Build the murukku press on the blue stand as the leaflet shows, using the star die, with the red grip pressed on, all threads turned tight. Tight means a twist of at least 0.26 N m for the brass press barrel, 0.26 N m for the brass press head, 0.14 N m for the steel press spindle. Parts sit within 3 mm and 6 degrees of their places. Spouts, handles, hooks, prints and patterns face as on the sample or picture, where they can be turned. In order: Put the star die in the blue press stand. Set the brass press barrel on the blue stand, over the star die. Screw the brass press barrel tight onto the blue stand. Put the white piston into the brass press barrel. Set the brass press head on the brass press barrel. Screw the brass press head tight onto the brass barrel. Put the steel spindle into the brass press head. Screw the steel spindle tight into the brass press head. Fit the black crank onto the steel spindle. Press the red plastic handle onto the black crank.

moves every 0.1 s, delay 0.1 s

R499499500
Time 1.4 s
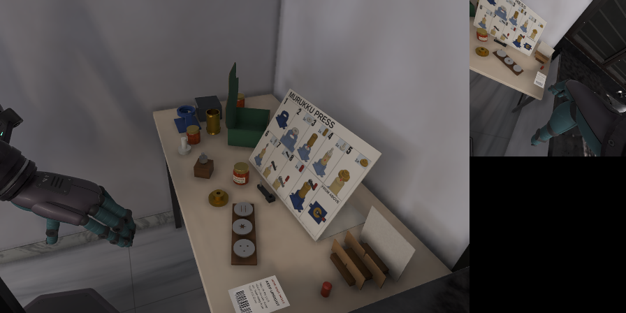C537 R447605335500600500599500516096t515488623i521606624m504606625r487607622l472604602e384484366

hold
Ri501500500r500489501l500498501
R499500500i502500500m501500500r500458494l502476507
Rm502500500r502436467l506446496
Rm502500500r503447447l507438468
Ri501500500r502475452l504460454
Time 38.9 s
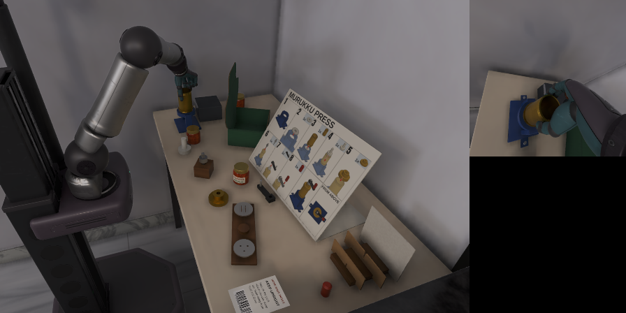C537 R453650557500600500522500598050t516513625i524578625m506579625r490540563l479539557e448567447

R500500499499536500500i499489498r500500497e453479521
R500499499500552500500t500521497i499490499m499490498r500500497l500500498
R500499498501560500500t501520497i499491499m499491498l500500498
R501499498501564499500t502519497i499492499r499501498l500501498e469500538
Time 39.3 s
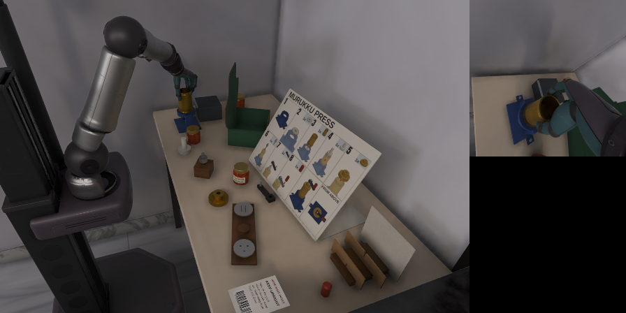C537 R453650557500600499546501589050t515513625i524578625m507578625r491540560l480539554e435561452

R501499498500567499500t502518498m500492499
R501499498499570499500t502517498i499492499r499501498l500501499
R500499497499573499500t501517498i499493499m500493499r500501499l500501499
R500499497499574499500t502517498i499494499
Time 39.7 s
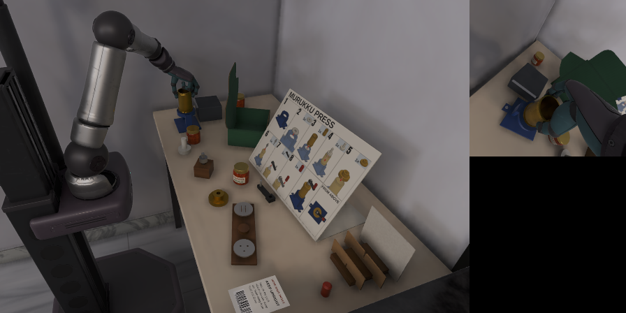C537 R454650557499600501598501522051t515512625i524577625m506578625r490540558l479540552e427563467

R499499497499574500500t502516498m500494498r500502499l500501499e501540558
R499499497499568500500t501511499i499496500m500496499r500501499
R499499497499547500500t500503500i500499500m500499500r500499500
R499498498499518500500t500499500i500501500m500501500l500499501
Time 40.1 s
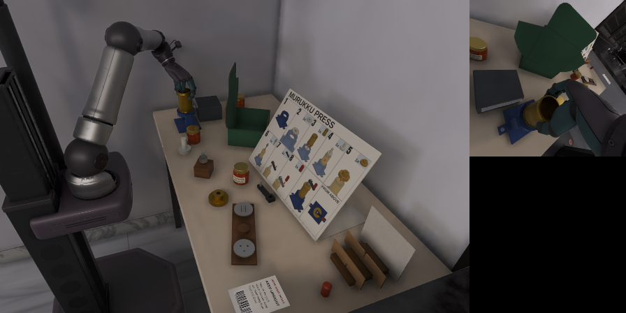C537 R454650557500600501579501439051t515512625i524578625m506578625r490542556l478541551e426575486

R500498498500481500500t500497500i500503500m500503500r500499501
R500498499500452501500t501495500i500507500m500506500
R500498499500434500500m500506500r500500503l500500502e500464452
R499499499500428500500r500499504l501499505
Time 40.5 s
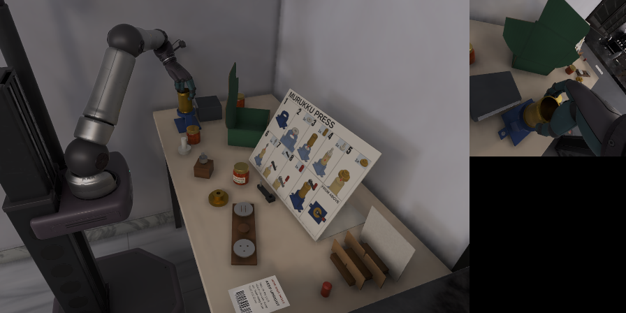C537 R454650557500600501582500443058t515508625i524581626m506581625r490541557l478540552e425574485

R498499500500426500500t500501500r500500507
R497499500500427500500l500499502
R497499499500429499500l500500502
R498500499501433499500t500502500i500497500m500496500r500500503l500500503e519491455
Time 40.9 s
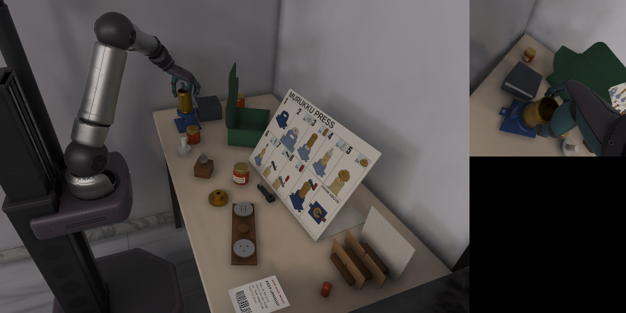C537 R454650557499600500597501526063t515507625i524585626m506585625r490540564l479539556e426563466

R498500499501437500500t500504500i500496500m500495500
R499500499501440501500i500496500m500495500
R500498500501448500500t499503500i500495500m500495500
R500497500502465500500t499503500m500499500
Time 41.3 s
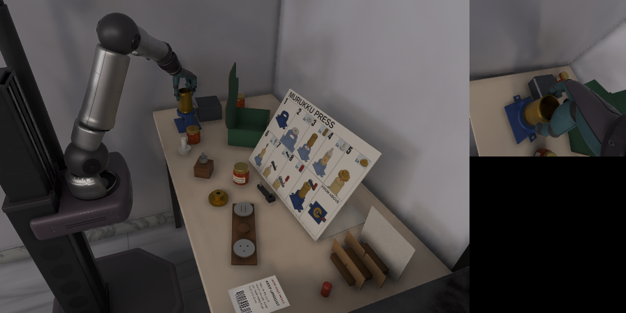C537 R453650557500600498558501582057t516509625i524582626m506582625r490540566l478539559e436562452

R500498500502488500500t500504500
R498500499501517501500t500500499i500499500m500499500e479490508
R499500498500539500500t500509499i499495499m500494499r500500498l500500499
R499499498500552500500t502517498i499491499m500491498r500500497l501500497
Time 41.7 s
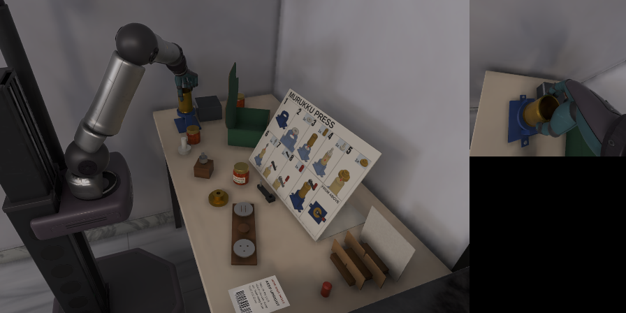C537 R454650557500600499525500597054t515511625i524580626m506580626r490540566l478539559e443564449

R501498498501558499500t502522497i499489498m500488497e457492532
R502497498501562499500r500500497
R502497498501567499500t502521497i499487498m500486497r500500497l501500498
R501498498500571499500l500500498
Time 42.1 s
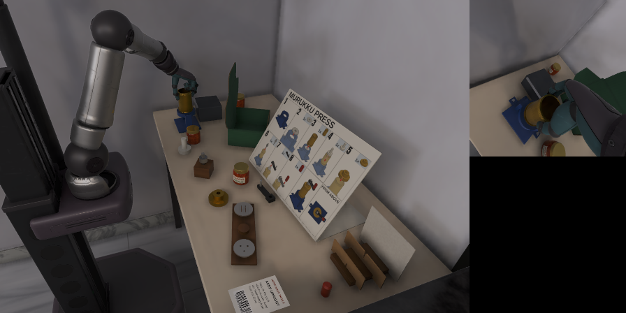C537 R453651557499600499576501565050t515514624i524579625m506579625r490540564l479539557e428560459

R500498498500573499500i498489498m499488497r500500497l500500498
R500498497499573499500t501520497i498491499m499490498r500500497l500500498e498534559
R499498497499573499500t501518498i499493499m499491498l500501498
R499498497499566499500t501511499i500495500m500494499l500500499
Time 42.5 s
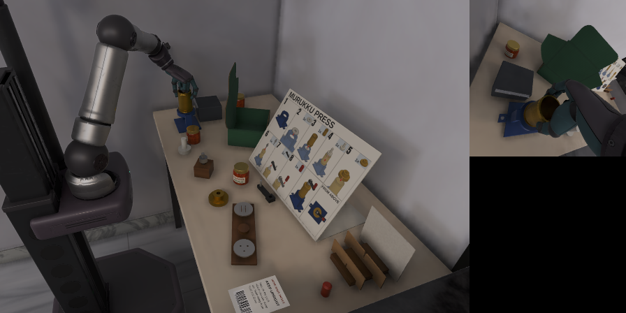C537 R454651557499600501599501486050t515512625i524577625m506578625r491540560l479539555e424568477

R499497497499545499500t500503500i500499500m500499500r500500501l500500501
R499497498499515500500t500499500i500501500m500501500
R500497498500478500500t500497500i500503500m500503500e501488486
R500497499500449500500t500495500i500507500m500507500r500500501l500500501
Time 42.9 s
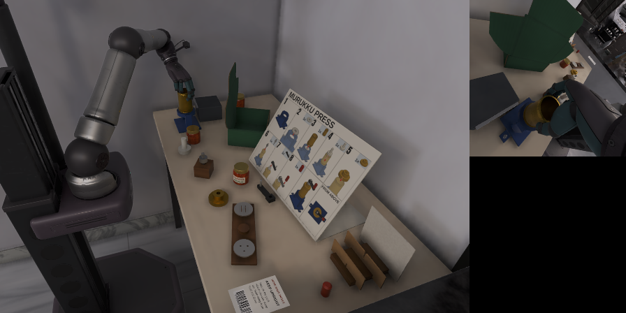C537 R454650557500600500567500426053t515510625i524578626m506579626r491540560l479540554e425578490

R500498499500433500500r500500503l500500502
R499499500500427500500t500498500r499501503l501499503
R498500500500426500500t500501500r499501503
R498499500501427500500t500502500r500500503l500499502e507475444
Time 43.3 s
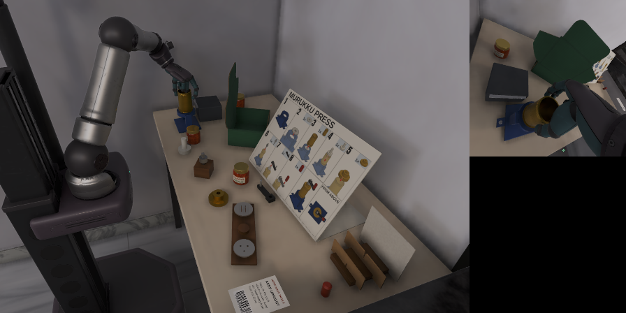C537 R454650557500600500599500484064t515506625i524585626m506585626r491540562l479539556e425567475

R498499499501430500500r500500502l500500502
R498499499501433500500t500504500i500496500m500495500r500500502l500500502
R498499499501437500500t500504500i500495500e533501463
R498499499501440500500t500504500m500494500
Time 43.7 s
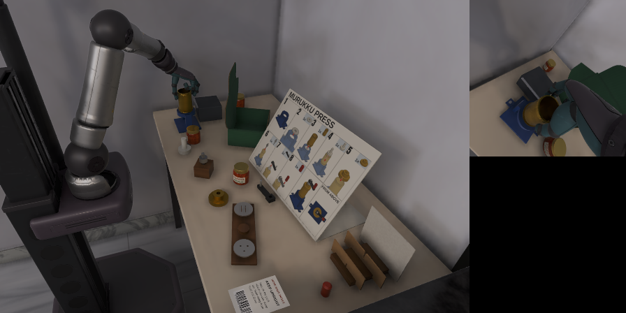C537 R454650557499600499577502564061t515508625i524584626m506585626r490540565l479539559e428560458

R500498500502449500500t500504500i500496500m500496499
R500498500502467500500t500504500i499500500m500499499
R500498500502484500500t500501500i499499500m500498499
R499498499t500510499i499495499m500495499r500500499l500501499
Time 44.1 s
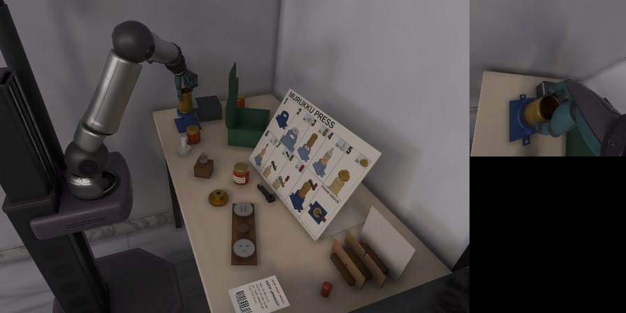C537 R454650557500600498529501596053t515512625i524580626m506580626r490540566l479539559e444565448

Rt500518498i500491499m500491499r500500497l501500497
Rt500522497i500489499m500490498
Rr500500497l501500497
Rt500523496i499488499m500488498r500500497l501500497
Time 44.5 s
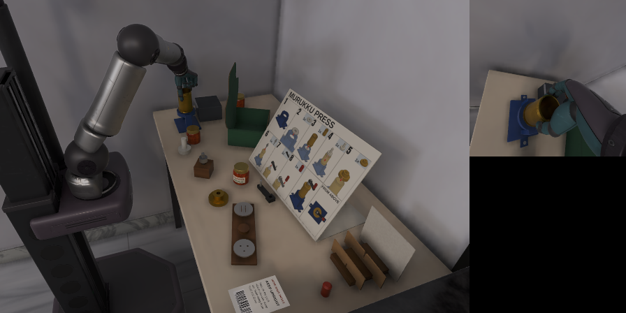C537 R454650557500600500521500598051t516513625i524579625m506578625r490540564l479539558e446566447

R500499499500507500500
R500500499500524500500t500521496i499490498m500489497r500500497l500500498
R500499499500542500500t500518497i499492499m500491498r500500497l500500498e448480522
R500498498500553500500t501516498i499493499m500493498
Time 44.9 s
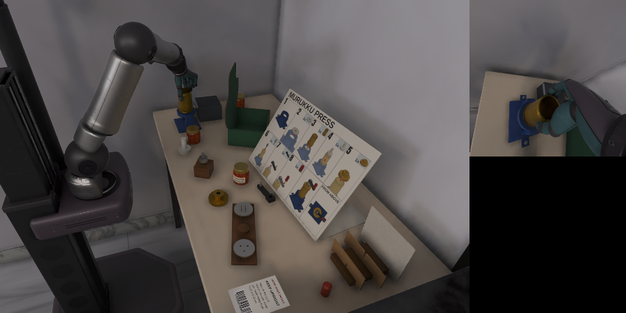C537 R454650558500600500530500595050t515513625i524578626m506578626r490540561l479539554e442564449

R500498498501558500500t501515498i499494499m500493499r500501498l500501498
R501498498501562499500t502514498r500501498
R501498498500567499500t502515498
R501498498500571499500t502516498i498493499r499501499l500501499e493521553
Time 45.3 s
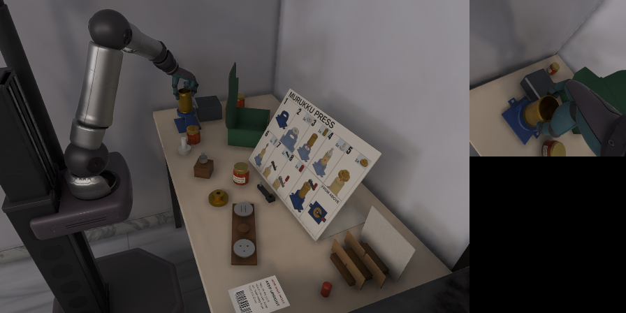C537 R454650557499600500583501556051t515513624i524578625m506578625r490541558l479540552e426560459

R500498498500573499500
R500498498499574499500
R499498498499574500500t502517498r500502499l500501500
R499498498499565500500t501511499i500496500m500496499r500501499
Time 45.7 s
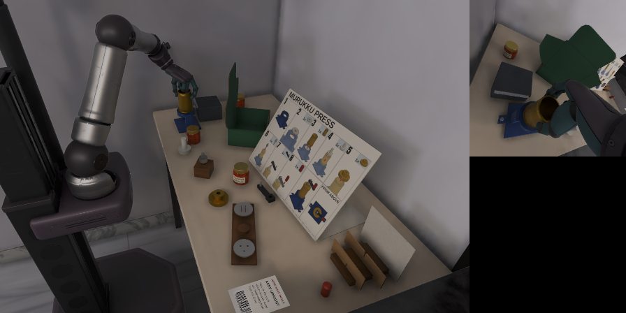C537 R454650557500600501596500473051t515512624i523578625m506578626r490541557l478541551e424568478

R499498498499542500500t501502500i500499500m500499500r500499500l500499500
R499497498499511500500t501498500i500502500m500502500r500499501l500499500
R500497498500474501500t501496500i500504500m500503500e501486483
R500497499500447501500t501495500i500506500m500507500r500500502l501500501
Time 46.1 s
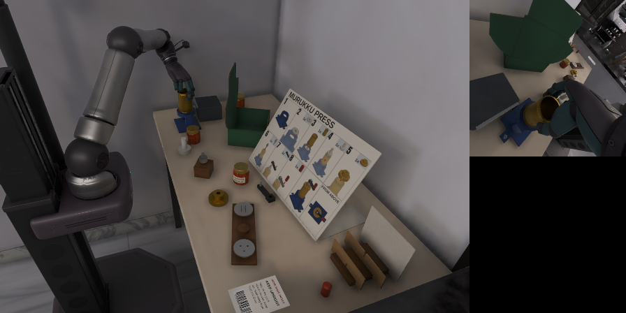C537 R454650557501600500567499426052t514511624i524579625m506579626r490541556l478541551e424578490

R500498499500433500500
R499499499500428500500t500498500r500499506l501499505
R498500500500427500500t500501500l500499504e505470443
R498500499500428500500m500500499r500500503
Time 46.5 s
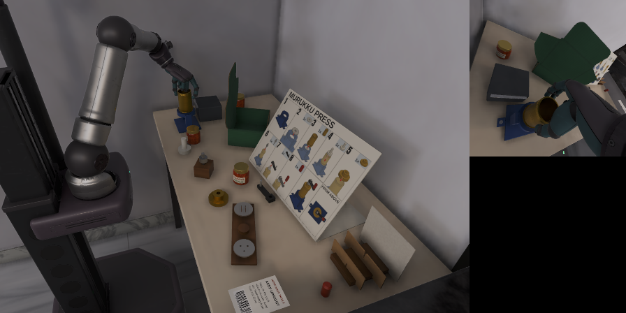C537 R454649557500600501597500476063t515507624i524584625m506585626r490541558l478540552e423566475

R498500499500431500500r500500502l500500502
R498499499501435500500t500505500i500495500m500495500r500500503l501500504
R498499499501439500500e532500465
R499499500501442500500t500505500i500495500m500495500
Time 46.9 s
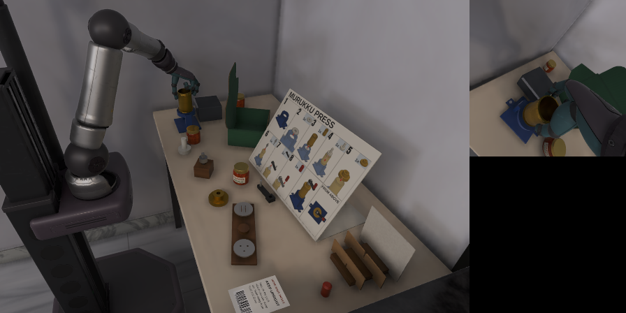C537 R454650557499600499582501557062t515508624i524585625m506585625r490540563l478539556e427560458

R500499500502450500500t500504500i500496500m500495500r500500501
R501498500502468501500t500504500i500499500
R500499499502491501500t500506500i500498500
R499500499501519500500t499515498i499494499m500495498r500500497l500500497
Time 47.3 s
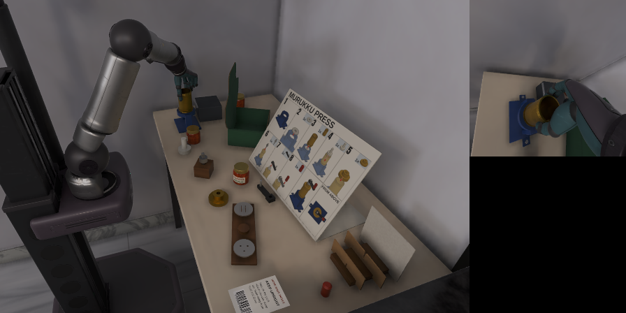C537 R454650557500600499526501596053t516511625i524579626m506580626r490540566l479539560e443564449

R499500499500540500500t499523496i499490498m500491497e450482522
R500499499500553500500r500500497
R501498499501559500500t503523496i499488498m500488497r500500497l501501498
R502498499501563499500r500500497l501501498
